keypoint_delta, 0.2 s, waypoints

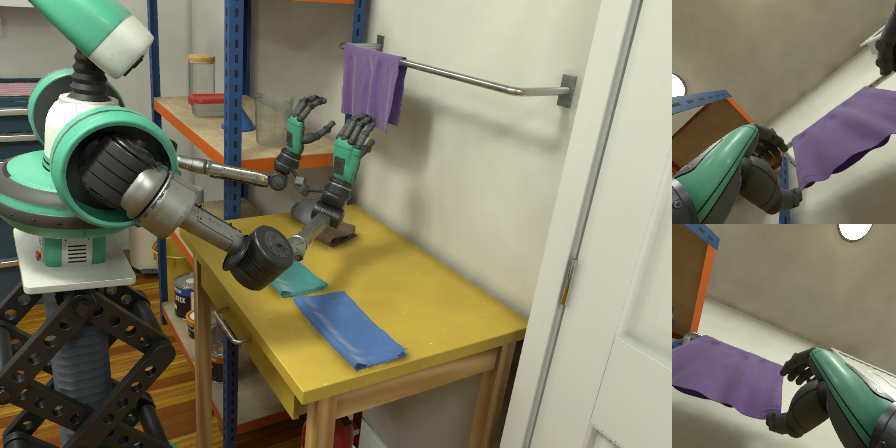R 98 330 1400, 64 -45 62, -33 -89 -31, 55, tips 15 12 125, 21 82 126, 4 82 125, -13 83 122, -27 84 109. L -2 333 1587, 77 -47 43, 41 88 23, 55, tips 15 -12 124, 21 -82 125, 4 -82 125, -12 -82 122, -28 -84 109. Base. Camera 1515, 3 38 92, 100 -7 0

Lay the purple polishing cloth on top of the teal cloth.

R517496507500494497502502500i500499500r500500500l500500500 L516495508503504501499496499t500500500i500500500m500500500r500500500l500500500 B500500500
